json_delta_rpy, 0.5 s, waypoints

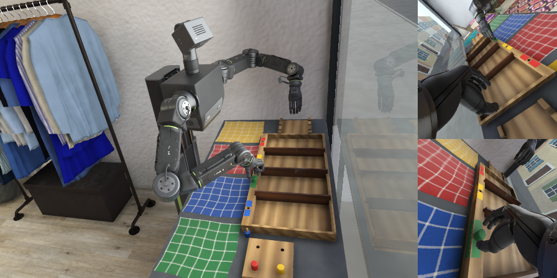R 337 -133 68, 0 0 -100, 27 96 0, 34, tips 13 16 104, 20 62 105, 5 62 105, -8 34 55, -18 33 50. L 413 308 171, 0 0 -100, -17 99 0, 39, tips 12 -14 104, 18 -65 105, 3 -65 105, -10 -66 102, -23 -67 92. Base. Camera 692 -1072 844, -43 75 -49, 90 42 -15

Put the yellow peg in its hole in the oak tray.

{"right": {"position": {"x": 27.2, "y": -51.7, "z": 31.8}, "rotation": {"roll": 0.1, "pitch": 0.5, "yaw": -1.5}, "thumb": {"thumb_x": -0.7, "thumb_y": -0.1, "thumb_z": 0.0}, "index": {"index_x": 0.0, "index_y": 0.1, "index_z": 0.0}, "middle": {"middle_x": 0.0, "middle_y": -0.5, "middle_z": 0.0}, "ring": {"ring_x": -0.1, "ring_y": 0.3, "ring_z": -0.5}, "little": {"little_x": 0.2, "little_y": -0.1, "little_z": 0.1}}, "left": {"position": {"x": 0.0, "y": 0.1, "z": 0.0}, "thumb": {"thumb_x": 0.1, "thumb_y": 0.2, "thumb_z": 0.0}, "index": {"index_x": 0.0, "index_y": -0.2, "index_z": 0.0}, "middle": {"middle_x": 0.0, "middle_y": 0.5, "middle_z": 0.0}, "ring": {"ring_x": 0.1, "ring_y": 0.5, "ring_z": 0.0}, "little": {"little_x": -0.1, "little_y": -0.2, "little_z": 0.0}}}
